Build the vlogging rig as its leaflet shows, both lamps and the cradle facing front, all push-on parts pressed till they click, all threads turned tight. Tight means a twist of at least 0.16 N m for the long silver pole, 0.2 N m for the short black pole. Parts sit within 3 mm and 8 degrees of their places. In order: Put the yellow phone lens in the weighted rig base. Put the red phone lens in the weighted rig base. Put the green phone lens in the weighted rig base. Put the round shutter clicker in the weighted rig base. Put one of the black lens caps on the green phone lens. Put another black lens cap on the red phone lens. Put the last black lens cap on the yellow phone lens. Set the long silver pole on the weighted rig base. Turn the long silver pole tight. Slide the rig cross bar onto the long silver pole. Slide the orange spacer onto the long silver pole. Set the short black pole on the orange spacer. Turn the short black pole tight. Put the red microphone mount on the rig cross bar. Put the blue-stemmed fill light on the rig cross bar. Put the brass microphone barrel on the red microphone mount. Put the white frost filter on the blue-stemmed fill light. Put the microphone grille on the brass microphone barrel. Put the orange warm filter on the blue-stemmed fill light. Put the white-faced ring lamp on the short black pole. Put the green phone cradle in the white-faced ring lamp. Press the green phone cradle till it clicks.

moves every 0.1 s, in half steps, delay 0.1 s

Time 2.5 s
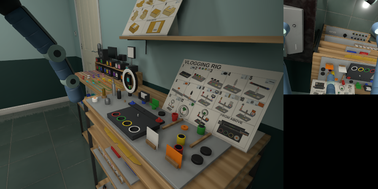C521 R463512278500600500468500595142t500418647i571541647m429541647e382423293

hold
B502502500
B506506500
B512512500
B519518500
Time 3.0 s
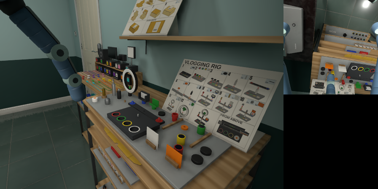C521 R465512281500600500468499595142t500418647i571541647m429541647e384423296

B525523500
B529528500
B532531500
B534534500
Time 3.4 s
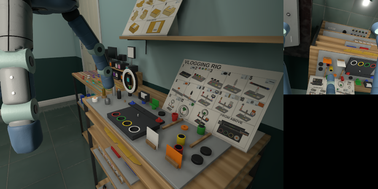C521 R473512296500600500468500595142t500418647i571541647m429541647e392423311

B535534501
B536535501
B535533500
B534532500
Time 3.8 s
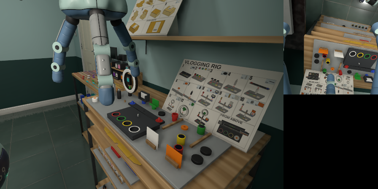C521 R483512316500600500468500595142t500418647i571541647m429541647e402423330

B530529500
B526525500
B521520500
B515515500
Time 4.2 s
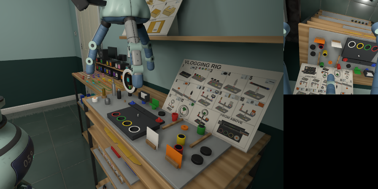C521 R491513330499600500468500595142t500418647i571541647m429541647e409423345

B509509500
hold
hold
hold
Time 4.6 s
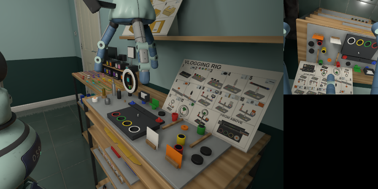C521 R492512333499600500468500595142t500418647i571541647m429541647e411423348

hold
hold
R505506504t500507500i494497500m506497500
R509510505t500512500i490494500m510494500
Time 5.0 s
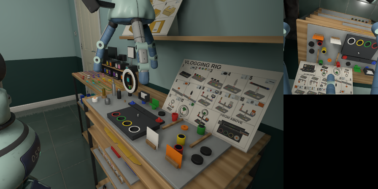C521 R493513333499600500468500595142t500420647i570540647m430540647e411423348

R513516510t500511500i490494500m510494500
R515520513t500509499i491495499m509495499
R521526517t500506500i491495500m509495500
R523530517t500505500i490495500m510495500
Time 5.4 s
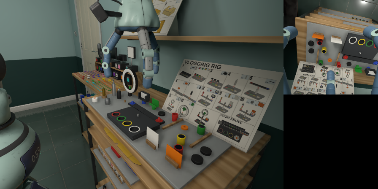C521 R496517336499600500468500595116t500433647i557533647m443533647e416424347

R527534519t500506500i490494500m510494500
R529538521t500507500i490494500m510494500
R529540521t500508500i490494500m510494500
R529540521t500508500i490494500m510494500
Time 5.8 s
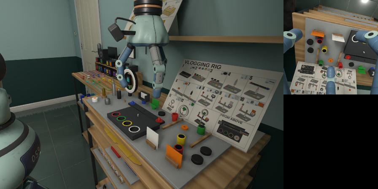C521 R502525340499600500468500595093t500441647i545526647m455526647e423428348

R527540522t500508500i490494500m510494500
R527540522t500508500i490494500m510494500
R529540521t500508500i489494500m511494500
R529540521t500511500i490494500m510494500
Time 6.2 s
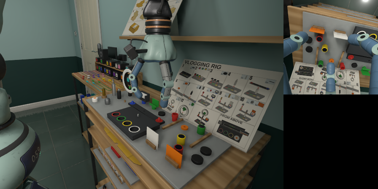C521 R508534345499600500468500595068t500451647i533519647m467519647e431432349

R529540521t500512500i495497500m505497500
R529540521t500512500i496498500m504498500
R527540522t500512500i498499500m502499500
R527540522t500511497i483490494m517490494
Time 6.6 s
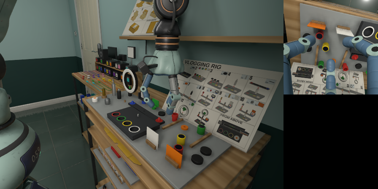C521 R514543350499600500468500595049t500465647i527516647m473516647e440437350

R527540519t500504500i499499500m501499500
R527542519t500501500
R527540519
R527540522
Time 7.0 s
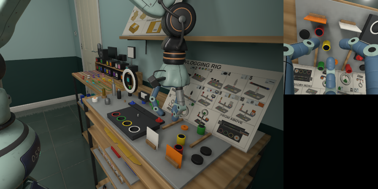C521 R521552354499600500468500595042t500470646i525514647m475514647e447443352

R526542520
R526542520
R526542520
R527540519
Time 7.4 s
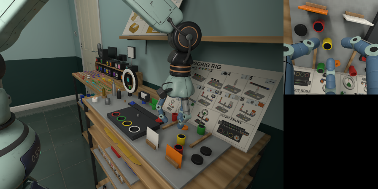C521 R526561359499600500468500595044t500470646i526515647m474515647e454450354

R525536516
R519532515
R515526513
R514522512
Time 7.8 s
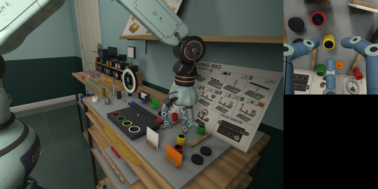C521 R531569362499600500468500595044t500470646i526515647m474515647e460457355

R512518509
R508516507
R506512505
R506510505
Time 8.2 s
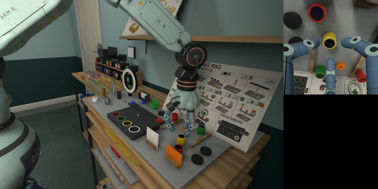C521 R533572364499600500468500595044t500470646i526515647m474515647e462460356

R505508504
R504506502
R501504502
R500502500
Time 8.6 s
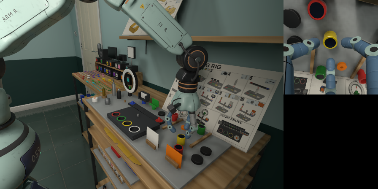C521 R534573364499600500468500595044t500470646i526515647m474515647e463462357

hold
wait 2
R498514497500502500500
R496528495t500504500i495497500m505497500
R499530496
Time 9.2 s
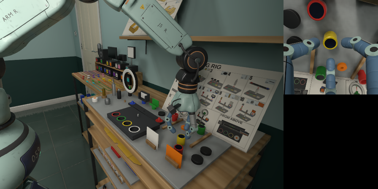C521 R533576364499600500469500595044t500470646i526515647m474515647e464463356

R499524498t500504500
R500514500t500504501i495497500m505497500
Rt500504501i495497500m505497500
Rt500505500i495497500m505497500
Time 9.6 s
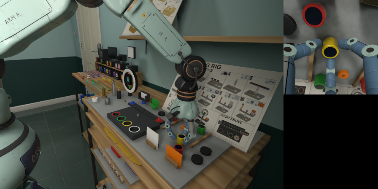C521 R533580363499600500469500595031t500475647i520511647m480511647e465465357

Rt500506500i495497500m505497500
Rt500505498i494497497m506497497
Rt500513494i484491491m516491491
Rt500520489i475486483m525486483
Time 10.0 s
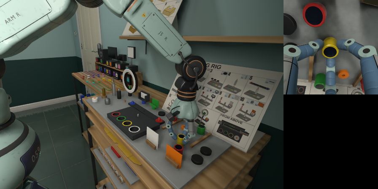C521 R533580363499600500469500595025t500478647i517510647m483510647e465464357

Rt500522488i473485482m527485482
R500496500t500521489
R498482501m526484483
R492464503
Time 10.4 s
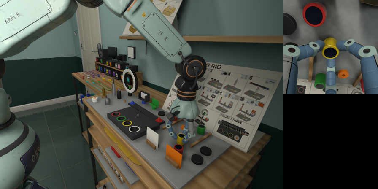C521 R533578364499600500469500595023t500480646i517510646m484510646e464464357

R471450515
R447446526
R427460536
R416480542
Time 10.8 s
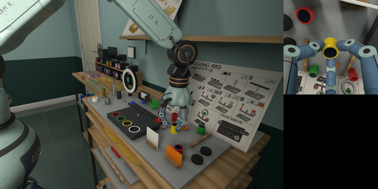C521 R523568369500600500469500595023t500480646i516510646m484510646e455452359

R410494544
R407502544
R407510544
R410514544
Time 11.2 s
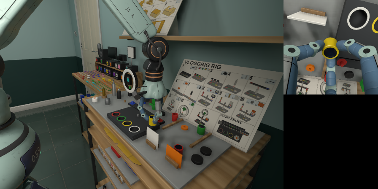C521 R503568378500600500469500595023t500480646i516510646m484510646e445443363

R416516542
R425516538
R444512528
R460508521
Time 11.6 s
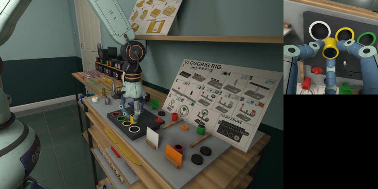C521 R487571386500600500469500595023t500480646i516510646m484510646e439439367

R473506514
R482502509
R491500505
hold
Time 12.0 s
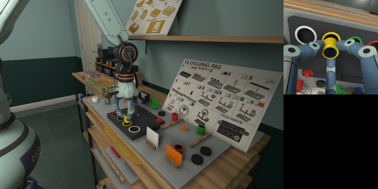C521 R482572388500600500469500595023t500480646i516510646m484510646e437438368

R500500500
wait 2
R500504500
R500508500
R500510500
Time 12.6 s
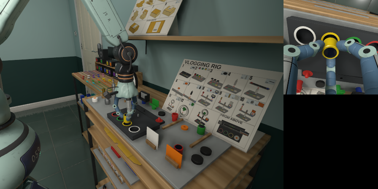C521 R482573388500600500469500595023t500480646i516510646m484510646e438439368

R500510500
R500512500
R500510500
R500510500
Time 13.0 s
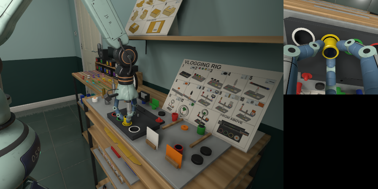C521 R482575388499600500469500595023t500480646i516510646m484510646e439440368

R500510500
R500510500
R500508500
R500506500
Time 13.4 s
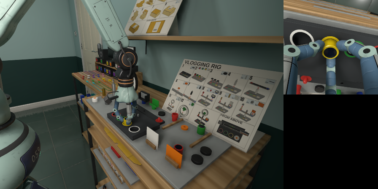C521 R482577388500600500469500595023t500480646i516510646m484510646e440441369

R500500500
hold
hold
hold
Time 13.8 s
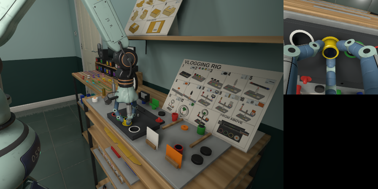C521 R482577388500600500469500595023t500480646i516510646m484510646e440441369

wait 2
R499500498t500511495i485490492m515491492
Rt500501500i498499500m502499500
R500498500t500498500i502501500m498501500
Rt500497500i503502500m497502500
Rt500493499i507504499m493504499
Rt500492499i508504499m492505499
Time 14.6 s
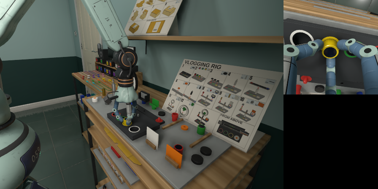C521 R482577388500600500469500595030t500476647i519511647m481511647e440440369

Rt500496500i505503500m494503500
Rm498501500
R500490500
R500470500
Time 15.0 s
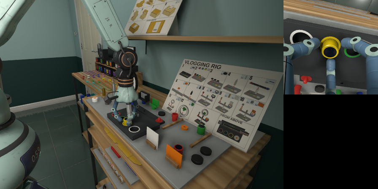C521 R482576388499600500469500595042t500471646i525515646m475515646e439440369

R508448491
R521428481m499500500
R541430468
R563448454
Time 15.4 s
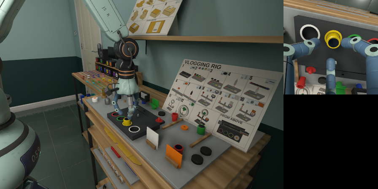C521 R485564386500600500469500595042t500471646i525515646m475515646e433435364

R580472446
R586488441t500499500i501500500
R588502440
R588510440
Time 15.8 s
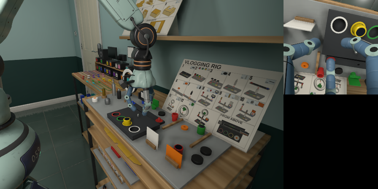C521 R503558374499600500469499595043t500471646i525515647m474515646e441439359

R583520441
R579528439
R570532441
R560538441
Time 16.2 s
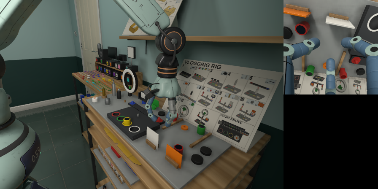C521 R521563360499600500469499595044t500470646i526515647m474515646e453449354

R542538450
R522532463
R506526475
R496520485
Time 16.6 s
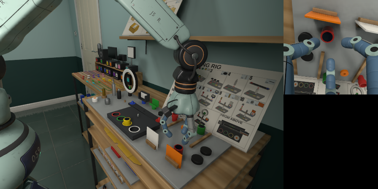C521 R528571350499600500469499595044t500470646i526515647m474515646e459456350

R495512491
hold
hold
R500502500
